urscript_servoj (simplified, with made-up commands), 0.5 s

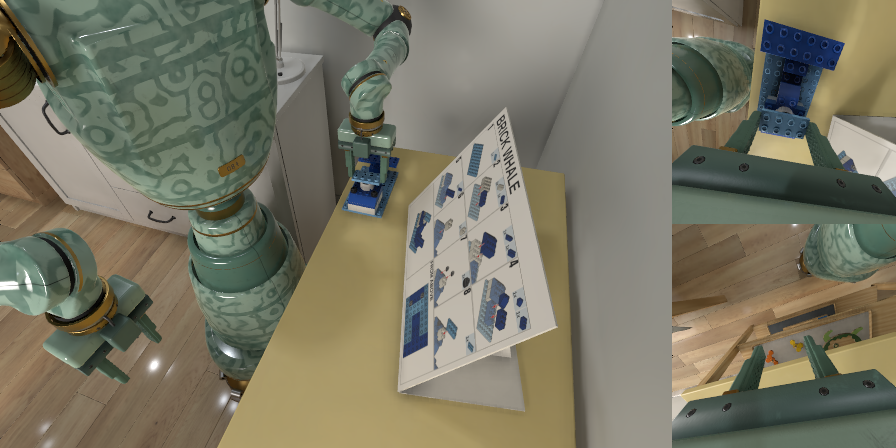R joints 61 73 -75 128 -141 97 6, 347 -314 130, 1 -1 -100, -34 94 -1, 55. L joints 25 56 -50 135 88 -118 39, 291 239 83, 0 0 -100, 90 43 0, 63. Torso joints 339. Base. Camera 741 -243 646, -52 43 -74, 70 71 -7
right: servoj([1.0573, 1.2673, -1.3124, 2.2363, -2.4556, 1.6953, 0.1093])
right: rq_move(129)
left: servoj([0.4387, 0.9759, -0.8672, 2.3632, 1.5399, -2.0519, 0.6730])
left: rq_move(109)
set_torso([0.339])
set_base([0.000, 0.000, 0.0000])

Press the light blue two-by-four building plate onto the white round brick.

right: servoj([1.0591, 1.2640, -1.3125, 2.2335, -2.4558, 1.6986, 0.1077])
left: servoj([0.4135, 0.9645, -0.8674, 2.3333, 1.4933, -2.0188, 0.6327])
left: rq_move(133)
set_base([0.000, 0.000, 0.0003])
